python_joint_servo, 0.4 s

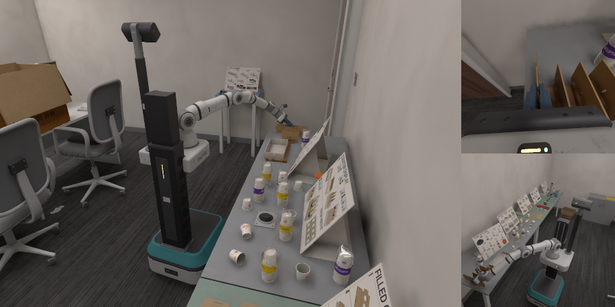R joints 30 75 42 -63 47 -86, 720 -545 852, 7 -79 -61, -100 -9 0, 7. Torso joints 485. Base. Camera -1352 -864 1606, 84 33 -43, 37 -93 -1
arm.servo_j([0.520, 1.306, 0.739, -1.095, 0.822, -1.502])
arm.gripper.move(0.007)
torso.move(0.485)
base.move(0.000, 0.000, 0.000)

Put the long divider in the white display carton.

arm.servo_j([0.520, 1.302, 0.739, -1.091, 0.824, -1.508])
arm.gripper.move(0.000)
